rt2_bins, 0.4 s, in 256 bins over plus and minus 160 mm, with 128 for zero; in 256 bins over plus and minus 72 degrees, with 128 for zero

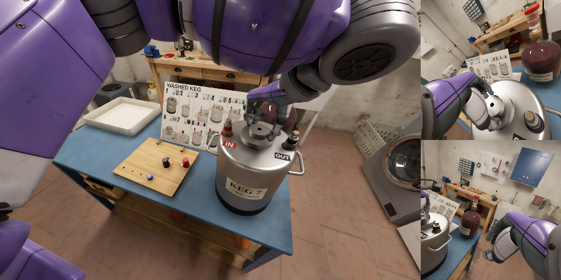R 436 -314 392, 17 32 -93, 97 10 21, 20, tips 15 29 125, 24 64 125, 6 64 125, -10 40 66. L 484 -6 306, 0 -1 -100, -72 -70 0, 53, tips 15 -12 124, 23 -81 125, 6 -81 125, -10 -40 66. Base. Head 18 43. Camera 177 26 523, 70 23 -68, 32 -95 0

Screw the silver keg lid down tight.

0 128 128 128 128 128 128 202 128 128 128 128 128 128 128 128 128 128 128 128 129 128 126 128 128 189 134 128 123 128 128 132 128 128 131 128 128 128 128 128 128 128 128 128
